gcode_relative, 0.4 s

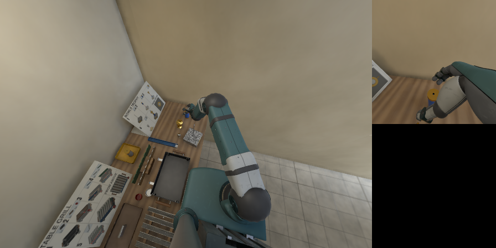R 647 362 175, 13 62 -78, 98 -19 1, 76, tips 15 1 124, 21 92 125, 4 92 125. Camera 6 190 1026, 51 13 -85, 26 -97 0

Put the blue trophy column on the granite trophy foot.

G91 G1 X35.5 Y-28.5 Z-52.5 A0.9 B0.4 C-3.9 S76.5
